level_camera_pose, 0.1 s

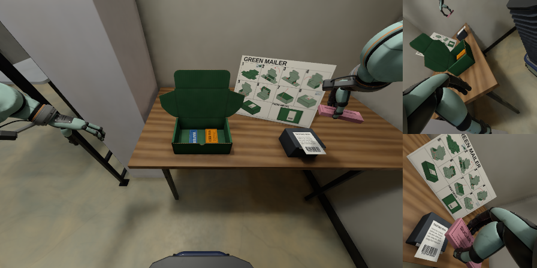R 392 242 322, 24 97 -10, 39 0 92, 37, tips 13 12 105, 17 62 106, 4 62 105. L -403 369 310, 0 100 0, -95 0 -30, 69, tips 13 2 104, 17 -80 105, 3 -80 105. Base. Head 0 34. Camera 1279, 0 73 68, 100 0 0
R598561331524597490539500592037t500500500i500500500m500500500 L399592327500600500405500470069t500500500i500500500m500500500 B500500500 E500500

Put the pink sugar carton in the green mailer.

R585565333524597496517500599022t501518497i500488498m500494498 Lt500499500
